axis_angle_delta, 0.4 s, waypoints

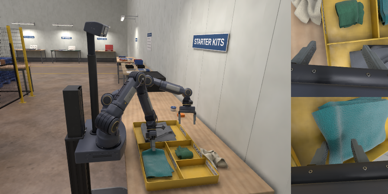R 359 -116 874, 0 -54 -84, 0 -84 54, 48. L 631 -17 1014, -7 -42 -91, -98 18 0, 98. Base. Camera 121 -1178 1594, 16 94 -30, 99 -16 2

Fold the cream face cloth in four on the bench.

right position: 0.0 0.6 1.0; rotation: -0.96 -0.29 -0.02 0.1
left position: 0.0 0.0 0.0
